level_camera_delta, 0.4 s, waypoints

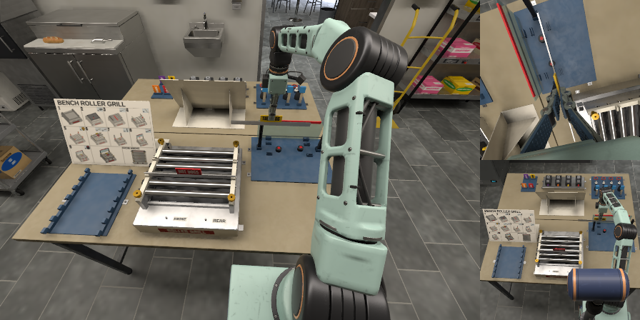R 130 484 651, 0 100 1, -5 1 -100, 3. Base. Head 3 50. Camera 717, 0 76 65, 100 0 0

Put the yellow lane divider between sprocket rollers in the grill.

R373503435499499500497 B500500500
